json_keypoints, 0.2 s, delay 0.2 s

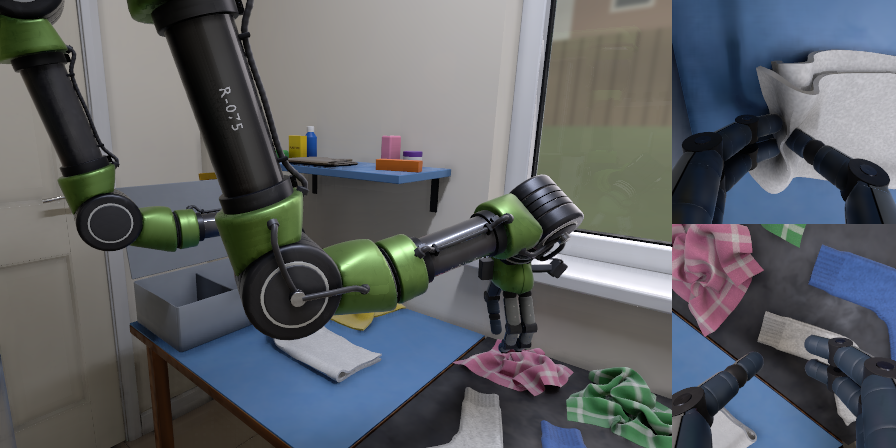R 526 -390 148, 9 0 -100, -70 -71 -7, 35, tips 0 -26 146, 12 26 147, -12 25 147. L 487 57 49, 0 11 -99, -8 -99 -11, 2, tips 0 9 142, 12 -10 144, -12 -9 144. Base. Camera -126 -588 467, 74 64 -22, 65 -76 1
{"right": {"points": [514.9, -390.1, 267.3, 544.7, -370.3, 149.6, 506.3, -408.9, 146.0], "thumb": [0.0, -26.3, 145.8], "index": [11.5, 25.6, 146.6], "middle": [-11.5, 25.2, 146.8]}, "left": {"points": [486.9, 43.6, 167.9, 485.7, 46.3, 47.4, 487.5, 67.7, 49.8], "thumb": [0.0, 9.2, 142.2], "index": [11.5, -9.8, 144.3], "middle": [-11.5, -9.2, 144.0]}, "base": [0.0, 0.0, 0.000]}

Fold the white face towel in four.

{"right": {"points": [515.2, -390.2, 266.9, 545.1, -370.3, 149.2, 506.5, -409.1, 145.6], "thumb": [0.0, -26.9, 145.7], "index": [11.5, 26.1, 147.0], "middle": [-11.5, 25.0, 146.8]}, "left": {"points": [485.4, 10.3, 183.4, 484.0, 25.5, 64.0, 485.7, 45.0, 68.1], "thumb": [0.0, -13.8, 129.2], "index": [11.5, 8.7, 135.5], "middle": [-11.5, 8.9, 135.9]}, "base": [-0.1, 0.0, 0.000]}
